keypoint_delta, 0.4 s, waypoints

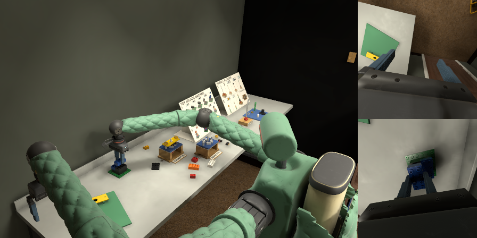R -320 922 1392, 0 100 0, -81 0 59, 31. L -410 692 754, 0 100 0, -64 0 -77, 110. Base. Camera 1009, 1 43 90, 100 -2 0

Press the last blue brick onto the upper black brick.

R501501501490499508511499493 L500500500 B500500500
